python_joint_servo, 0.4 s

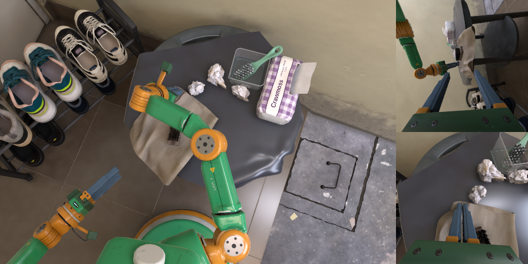R joints 98 18 -111 56 -103 86 96, 512 -234 485, 22 -46 -86, -85 -53 6, 3. L joints 64 70 -101 121 24 16 126, 350 28 507, 36 -91 -19, -8 17 -98, 60. Torso joints 330. Camera 165 -143 1475, 20 -9 -98, -42 -91 0
right.servo_j([1.718, 0.306, -1.931, 0.974, -1.803, 1.497, 1.683])
right.gripper.move(0.003)
left.servo_j([1.125, 1.217, -1.758, 2.116, 0.423, 0.286, 2.192])
left.gripper.move(0.060)
torso.move(0.330)

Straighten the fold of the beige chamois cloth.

right.servo_j([1.724, 0.326, -1.932, 1.007, -1.803, 1.503, 1.696])
right.gripper.move(0.000)
left.servo_j([1.125, 1.217, -1.758, 2.117, 0.423, 0.284, 2.192])
